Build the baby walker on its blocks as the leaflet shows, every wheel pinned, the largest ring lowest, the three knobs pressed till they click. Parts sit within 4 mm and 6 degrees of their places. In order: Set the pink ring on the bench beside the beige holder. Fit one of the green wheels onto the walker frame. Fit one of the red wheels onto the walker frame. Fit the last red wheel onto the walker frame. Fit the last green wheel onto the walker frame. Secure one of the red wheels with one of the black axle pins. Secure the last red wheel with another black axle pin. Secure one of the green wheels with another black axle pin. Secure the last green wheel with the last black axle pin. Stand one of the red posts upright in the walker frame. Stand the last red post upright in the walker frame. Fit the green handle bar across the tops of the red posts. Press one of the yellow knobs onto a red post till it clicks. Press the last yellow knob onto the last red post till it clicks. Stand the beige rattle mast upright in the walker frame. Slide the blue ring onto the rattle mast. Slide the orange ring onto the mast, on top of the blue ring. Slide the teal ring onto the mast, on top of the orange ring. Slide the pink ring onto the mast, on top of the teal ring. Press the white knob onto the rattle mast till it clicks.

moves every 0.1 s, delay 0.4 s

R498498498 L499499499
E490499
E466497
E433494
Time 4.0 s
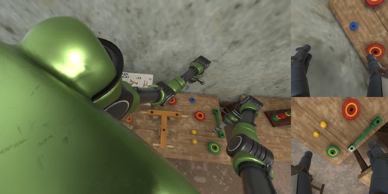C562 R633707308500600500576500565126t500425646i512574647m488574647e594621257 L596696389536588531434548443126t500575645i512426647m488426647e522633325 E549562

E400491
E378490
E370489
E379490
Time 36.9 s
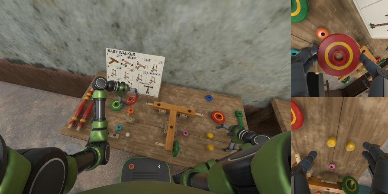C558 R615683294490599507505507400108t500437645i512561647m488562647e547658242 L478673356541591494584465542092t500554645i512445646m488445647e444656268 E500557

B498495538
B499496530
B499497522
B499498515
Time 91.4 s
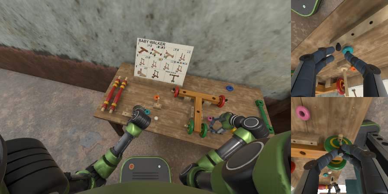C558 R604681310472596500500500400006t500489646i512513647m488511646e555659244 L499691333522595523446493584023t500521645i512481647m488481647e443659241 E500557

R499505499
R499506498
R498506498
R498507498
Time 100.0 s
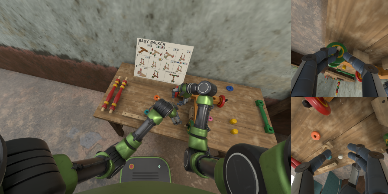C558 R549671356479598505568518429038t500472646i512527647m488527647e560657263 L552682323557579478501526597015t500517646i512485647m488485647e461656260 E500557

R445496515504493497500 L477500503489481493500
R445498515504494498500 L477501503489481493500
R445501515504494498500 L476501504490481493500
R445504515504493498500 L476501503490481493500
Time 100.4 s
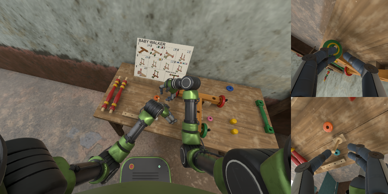C558 R530668362483598508575518436038t500472646i512527647m488527647e556656269 L544682325568571483482539590015t500517646i512485647m488485647e455658255 E500557

R445506516505493497500 L477501503490481493500
R446509516505493497500 L477501503490481493500
R447510516505493498500 L477501503490481493500
R447511516505493498500 L477501504490481493500
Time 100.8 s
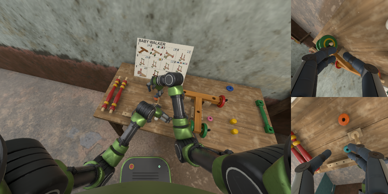C558 R510668367486598511581518443038t500472646i512527647m488527647e550654275 L536682327577563492466553578015t500517646i512485647m488485647e450659250 E500557

R448512516505493498500 L477502503490481494500
R448514516505493498500 L477501503490481494500
R448515516504492499500 L477501503490481494500
R449516516504492499500 L477501503489481493500
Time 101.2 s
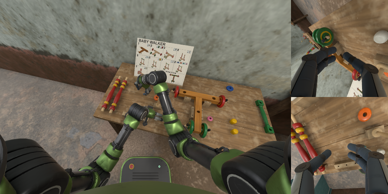C558 R491672374488598515586518452038t500472646i512527647m488527647e543650281 L528683328583555504454565560015t500517646i512485647m488485647e446659244 E500557

R450517516504493499500 L477501504490481493500
R453519516505493499500 L477502504490481493500
R455520516505493499500 L477501503490481493500
R461520514504494499500 L477501503489481493500
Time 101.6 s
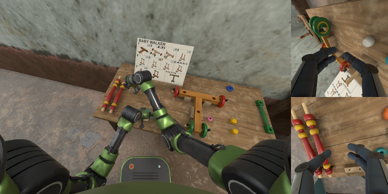C558 R472678380489598519590517461038t500472646i512527647m488527647e534645288 L520683330585550517448576540015t500517646i512485647m488485647e443658238 E500557

R469519512504495499500 L477501503490481493500
R479517508503496500500 L478501504490481493500
R487515505502497500500 L478501503490481493500
R494509502 L477500504489481493500
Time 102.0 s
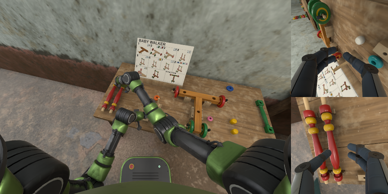C558 R455685386490597523594517470038t500472646i512527647m488527647e525638295 L511684332584545531448584517015t500517646i512485647m488485647e442658233 E500557

L477501503489481493500
L477501504490481494500
L478500504490481493500
L477500504490481493500
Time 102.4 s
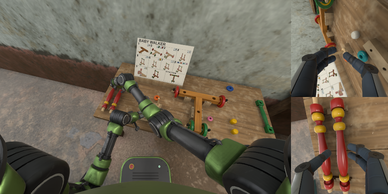C558 R449691389490596525595517474038t500472646i512527647m488527647e521633299 L503684334579543545455589494015t500517646i512485647m488485647e442657228 E500557

L477500503490481493500
L477500504490481493500
L477500504490481493500
L476500504490481493500
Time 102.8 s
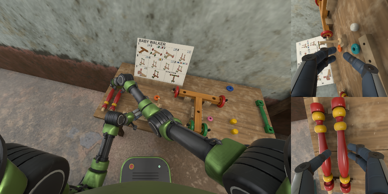C558 R449691389489596525595517474038t500472646i512527647m488527647e521633299 L494684336570543557467590472015t500517646i512485647m488485647e443657225 E500557

L476501504490481493500
L476500504490481492500
L476500504490481492500
L476500504490481492500
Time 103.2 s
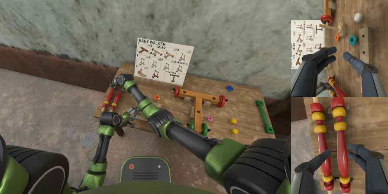C558 R449691389489596525595517474038t500472646i512527647m488527647e521633299 L485685338559545567484588455015t500517646i512485647m488485647e444656224 E500557

L476500504490481492500
L476500504490481492500
L476499505490481493500
L475499505490481493500
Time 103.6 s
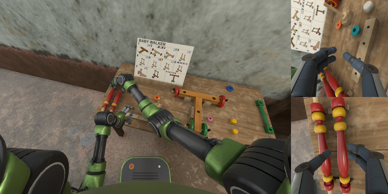C558 R449691389489596525595517474038t500472646i512527647m488527647e521633299 L476685340547549573504582443015t500517646i512485647m488485647e446656223 E500557

L475499505490481492500
L475500505490481492500
L475500505490481492500
L474499505491481493500
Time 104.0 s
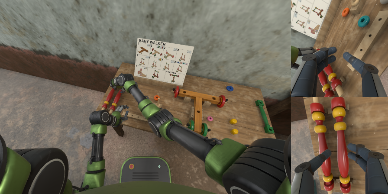C558 R449691389489596525595517474038t500472646i512527647m488527647e521633299 L467685342534554577526573437015t500517646i512485647m488485647e448657225 E500557

L474499505491481493500
L474499505491480492500
L474499505490480492500
L474499506490481492500
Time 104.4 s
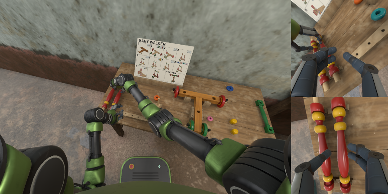C558 R449691389489596525595517474038t500472646i512527647m488527647e521633299 L457686344522561576548561437015t500517646i512485647m488485647e450657228 E500557

L474499506490481493500
L475498506491482493500
L477498505492484494500
L481498504494487495500
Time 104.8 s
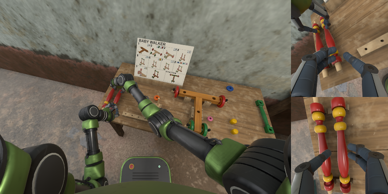C558 R449691389489596525595517474038t500472646i512527647m488527647e521633299 L447686346510568572568548445015t500517646i512485647m488485647e450658233 E500557

L486499502496490496500
L493499501498494498500
hold
hold
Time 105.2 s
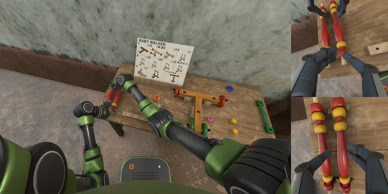C558 R449691389489596525595517474038t500472646i512527647m488527647e521633299 L438686348502575566582537456015t500517646i512485647m488485647e449659239 E500557

hold
hold
hold
L502499499
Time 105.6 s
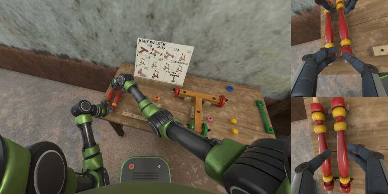C558 R449691389489596525595517474038t500472646i512527647m488527647e521633299 L436686348500576565585534459015t500517646i512485647m488485647e449659240 E500557

R502499499
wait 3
R501507501
R500516502
R500522503
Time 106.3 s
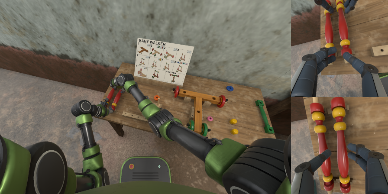C558 R450691389489596525595517474038t500472646i512527647m488527647e521633299 L436686348500576565585534459015t500517646i512485647m488485647e449659240 E500557

R500522502
R500519502501499500500
R500516501
R500510501
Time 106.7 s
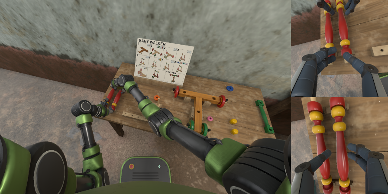C558 R449696389489596525595517474038t500472646i512527647m488527647e520632300 L436686348500576565585534459015t500517646i512485647m488485647e449659240 E500557

hold
R501500499
hold
hold
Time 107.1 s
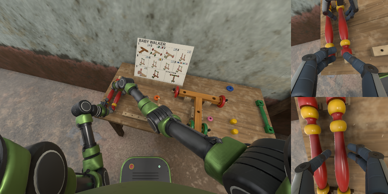C558 R449702390489596525595517475038t500472646i512527647m488527647e519629302 L436686348500576565585534459015t500517646i512485647m488485647e449659240 E500557

hold
hold
R501500499500501501500t500506500i500494500m500494500 L496500506498498499500
R501501499 L490502514496497498500
Rt500506500i500494500m500494500 L482504524494495498500
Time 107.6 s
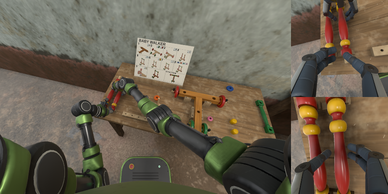C558 R449702390489596525595517475038t500472646i512527647m488527647e519629302 L436686348500576565585534459015t500517646i512485647m488485647e449659240 E500557

Rt500506500i500494500m500500499 L477505531493493497500
Rt500506499i500494499 L472506537491491496500
Rt500506498i500495498m500494498 L469506541490490496500
Rt500516493i500486495m500483495 L467507543489490496500
Rt500526486i500477490m500475491 L467507543489490496500
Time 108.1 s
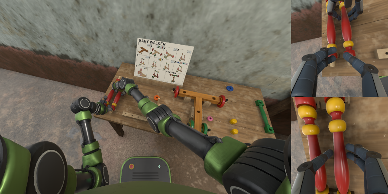C558 R449703390489596525595518474027t500478646i512521647m488523647e519629303 L432687354499580561587530461015t500517646i512485647m488485647e445659250 E500557

Rt500529484i500474489m500473490 L470506540491490496500
R501496499 L473504534492491496500
R502488498t500527486 L479503526494493497500
R502479498 L485502519495495498500
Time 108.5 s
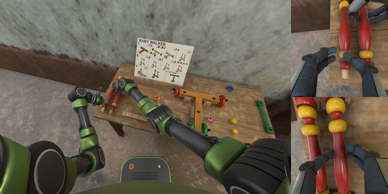C558 R449703390489596525595518474022t500481645i512520647m488522646e519629302 L421690368497587550593521469015t500517646i512485647m488485647e437655270 E500557

R504473498502501499500m500473489 L493500510
R507469498505502497500 L498499504
R516468497509503495500
R526465497512504494500
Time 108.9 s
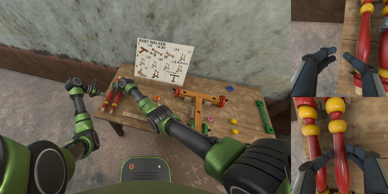C558 R449701390489596525595518474021t500482644i512520646m488522647e520630301 L411692380497591540596513477015t500517646i512485647m488485647e430649284 E500557

R538465496515505493500
R547465496516505492500
R553467496517505492500
R556468497518505492500
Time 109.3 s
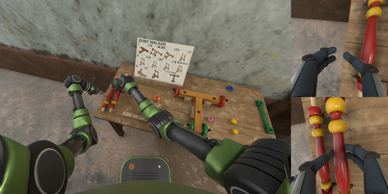C558 R453691390493594533595516473021t500482644i512520646m488522647e524637294 L410693382497592539597513478015t500517646i512485647m488485647e429648285 E500557

R557469497519505492500
R557470497518505491500
R557471498518505491500
R557471498518505491500
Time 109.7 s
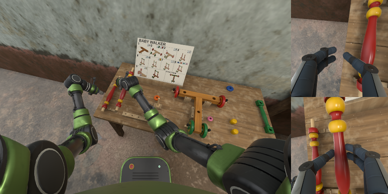C558 R469679389504586551595513470021t500482644i512520646m488522647e533647283 L410693382497592539597513478015t500517646i512485647m488485647e429648285 E500557

R557471498518504492500
R557470498518504492500
R557471498518504492500
R557471497517504491500
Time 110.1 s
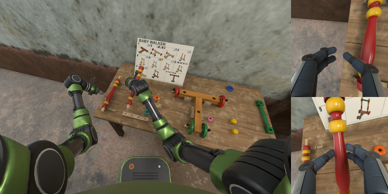C558 R489668389516571568594511468021t500482644i512520646m488522647e542653272 L410693382497592539597513478015t500517646i512485647m488485647e429648286 E500557

R557472496517504491500
R557471496517503491500
R557472496517503492500
R558473495517503492500
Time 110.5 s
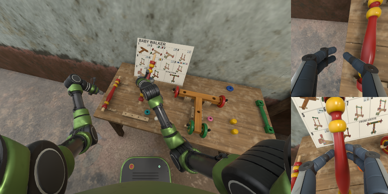C558 R510657389525553581593509465021t500482644i512520646m488522647e549657263 L410693382497592539597513478015t500517646i512485647m488485647e429648286 E500557

R559474494517504491500
R559475493516504491500
R559477492516503491500
R559479492516503491500
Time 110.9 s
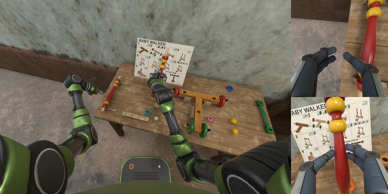C558 R530647389532532589593507464021t500482644i512520646m488522647e555658253 L410693382497592539597513478015t500517646i512485647m488485647e429648286 E500557

R559483491515503491500
R556488491514503491500
R548495492512502493500t500526487i500474488m500473488 L500499499
R539502493510502494500
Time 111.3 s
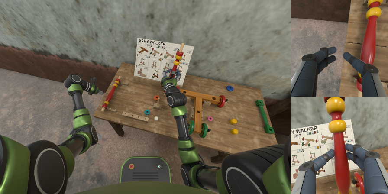C558 R551638387538510592592504462021t500482644i512520647m488522647e557659246 L410693382497592539597513478015t500517646i512485647m488485647e429648286 E500557

R529509494509502495500
R521515495508502495500
R513519497506502496500
R508520498505502497500
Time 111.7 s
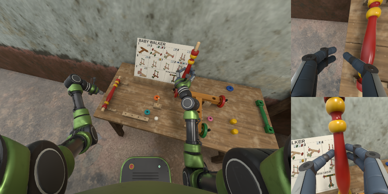C558 R570634384540491591592502460021t500482644i512519646m488521647e557659242 L409693383497592539597513478015t500517646i512485647m488485647e429648286 E500557

R503513498504501498500
R501506498
hold
R500499499
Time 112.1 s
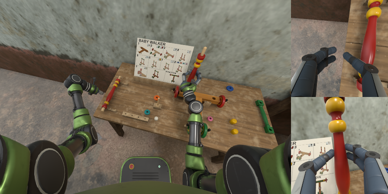C558 R577640383542481589591500458021t500482644i512519646m488521646e556659241 L409693382497592539597513478015t500517646i512485647m488485647e429648286 E500557

hold
hold
R500501500
R499504500
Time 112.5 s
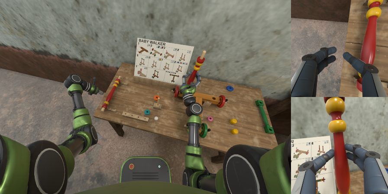C558 R578642383542478588590500457021t500482644i512519646m488521646e556659240 L409693382497592539597513478015t500517646i512485647m488485647e429648286 E500557

R499506500
R499508500
R500511499
R500514499
R500515499
R501514499
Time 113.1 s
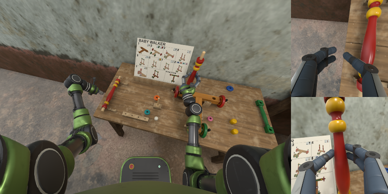C558 R577644383542478588590500457021t500482644i512519646m488521646e556659241 L409693382497592539597513478015t500517646i512485647m488485647e429648286 E500557

R501510499
R501506499
R500502499
hold
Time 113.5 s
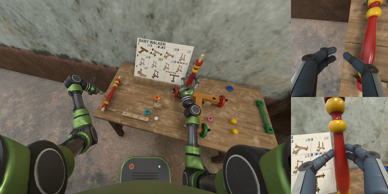C558 R577649383542478588590500457021t500482644i512519646m488521646e556659241 L409693382497592539597513478015t500517646i512485647m488485647e429648286 E500557

hold
hold
R500501498t500514495i500486496m500486496 L509498504497500500500t500508500i500492500m500492500
Rt500501500i500499500m500499500 L518495509493500500500t500511500i500488500m500489500
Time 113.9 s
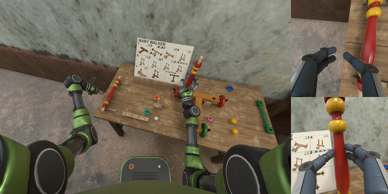C558 R577651383542478588590500457021t500482644i512519646m488521646e556659241 L409693383497592539597513478015t500517646i512485647m488485647e429648286 E500557

Rt500499500i500501500m500501500 L530491515488500499500m500490500
Rt500498500i500503500m500502500 L537488518484501499500
Rt500497499i500503499m500503499 L541487521482501498500
R500499497t500494500i500506500m500505500 L540489522481501498500
R497496490500499500500t500493501m500505500 L534493518484501499500
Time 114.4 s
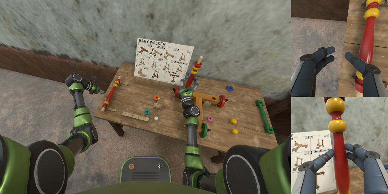C558 R577651383542478588590500457024t500480645i512520647m488522647e557659241 L413692385497594534597511477031t500525646i512477647m488477647e430645291 E500557

R494494483500498498500t500495501m500503500 L526498514487501499500
R495493476500496495500m500501500 L516505508491500499500
R500494473500494492500 L509508505493500499500
R509497472499493489500t500499500 L504507501
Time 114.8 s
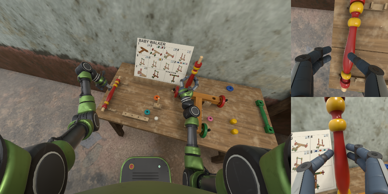C558 R577652382542478588590500457033t500475645i512525646m488526647e556659239 L427688392499599513597504475038t500528646i512473647m488473647e432634307 E500557

R517501474498492488500
R523504480498492487500
R527508487497492487500
R530511497497491487500
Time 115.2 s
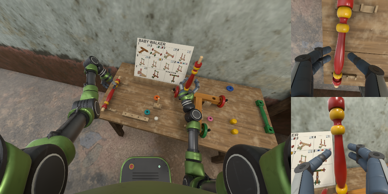C558 R576650374535476590592494462039t500472645i512527647m488528647e554658232 L433690395500600500597500474038t500528646i512473647m488473647e433626315 E500557

R533514506496491486500
R534516516496490484500
R533518523495490483500
R531517525495491483500
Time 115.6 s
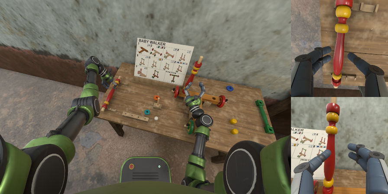C558 R584652368522475594594478472039t500471645i512527647m488528647e551658234 L433691395500600500596500474038t500528646i512473647m488473647e433626315 E500557

R528516524495492484500
R523512517496493487500
R518509510497495490500
R510504504 L500499499
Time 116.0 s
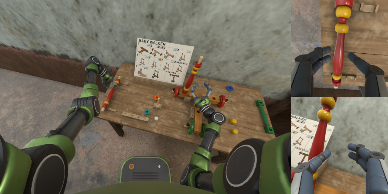C558 R595658374505477597590459485040t500471645i512527647m488528647e560659249 L433691395500600500596500474038t500528646i512473647m488473647e433626315 E500557

hold
hold
hold
hold
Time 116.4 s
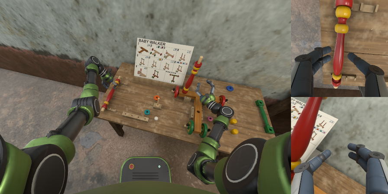C558 R603662380494481598583445495040t500471645i512527647m488528647e567657257 L433691395500600500596500474038t500528646i512473647m488473647e432627314 E500557

R500500499
R499500499 L499499499
hold
L499499498
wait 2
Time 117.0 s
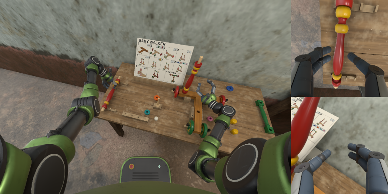C558 R603663380494481598583444495040t500471645i512527647m488528647e567657257 L433691395500600500596500474038t500528646i512473647m488473647e433626315 E500557

L500499499
L500500499
L500507499
L500515499
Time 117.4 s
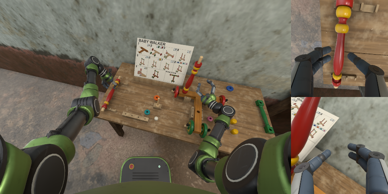C558 R603663380494481598583444495040t500471645i512527647m488528647e567657257 L433691395500600500596500474038t500528646i512473647m488473647e432627315 E500557

L500521499
L501522499
L501520499
L500516499
L500509499
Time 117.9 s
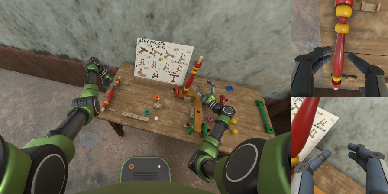C558 R603663380494481598583444495040t500471645i512527647m488528647e567657257 L433694395500600500596500474038t500528646i512473647m488473647e432625315 E500557

L500504499
L500500499
hold
hold
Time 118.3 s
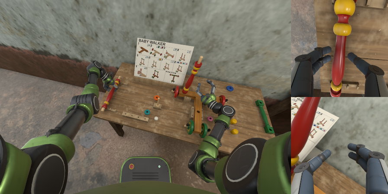C558 R603663380494481598583444495040t500471645i512527647m488528647e567657257 L433702395500600500596500474038t500528646i512473647m488473647e432623317 E500557

R501500500499498497500 Lt500494500i500506500m500505500
R503501501498496494500 L500500498
R505501503497493490500 Lt500494500i500506500m500505500
R506501504496491487500 Lt500499500i500506500m500505500
R507502505495489484500 Li500506500m500505500
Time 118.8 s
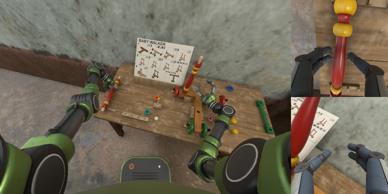C558 R603663380493482598583444495040t500471645i512527647m488528647e567657258 L433702395500600500596500474038t500528646i512473647m488473647e432623318 E500557

R508502505495488483500 Li500506500m500501500
R508501506495488483500 Lt500492497i500505498m500504498
R507502506494488483500 Lt500479492i500513494m500513495
R507501506494488482500 Lt500470485i500521490m500522491
